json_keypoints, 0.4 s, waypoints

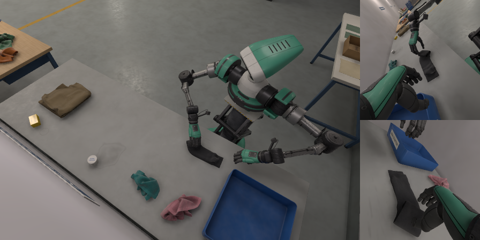R 483 -23 71, 8 12 -99, 50 85 15, 45, tips 15 17 124, 21 77 125, 4 77 125, -13 77 122, -27 79 109. L 408 273 173, 1 0 -100, -39 92 0, 52, tips 15 -13 124, 21 -81 125, 4 -81 125, -13 -81 121, -27 -83 109. Base. Camera 991 308 1161, -41 -40 -82, -75 66 5
{"right": {"points": [473.5, -37.8, 190.0, 467.1, -50.3, 66.5, 499.7, 4.6, 76.2], "thumb": [15.4, 17.2, 124.2], "index": [20.9, 76.8, 125.1], "middle": [3.5, 76.9, 125.0], "ring": [-12.9, 77.2, 121.5], "little": [-27.1, 79.4, 109.3]}, "left": {"points": [406.7, 273.0, 293.3, 393.7, 306.2, 173.2, 422.2, 239.8, 173.4], "thumb": [14.9, -13.4, 124.3], "index": [21.2, -80.6, 125.4], "middle": [4.0, -80.8, 125.3], "ring": [-12.6, -81.1, 121.5], "little": [-27.0, -83.0, 108.9]}, "base": [0.0, 0.0, 0.000]}

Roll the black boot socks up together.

{"right": {"points": [462.7, -58.7, 179.5, 458.3, -67.4, 56.0, 489.5, -14.8, 66.7], "thumb": [15.3, 19.7, 124.2], "index": [20.8, 76.9, 125.1], "middle": [4.1, 75.5, 125.0], "ring": [-12.8, 77.4, 121.5], "little": [-27.4, 78.4, 109.3]}, "left": {"points": [407.3, 273.2, 293.3, 394.0, 305.3, 172.9, 423.1, 239.3, 173.7], "thumb": [15.1, -13.1, 124.4], "index": [21.2, -80.5, 125.4], "middle": [3.9, -81.3, 125.5], "ring": [-12.6, -80.4, 121.4], "little": [-27.1, -83.0, 108.9]}, "base": [0.0, 0.4, 0.000]}
